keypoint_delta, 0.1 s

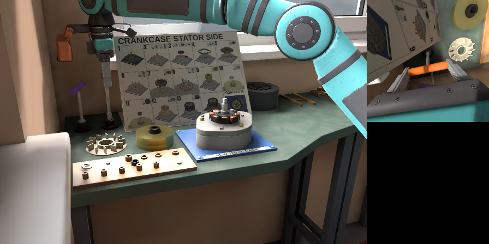R -231 243 981, 1 100 -1, 30 -1 -95, 89. Base. Camera 396, 0 36 93, 100 1 0

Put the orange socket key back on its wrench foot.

R500513500503500490497501509 B500500500
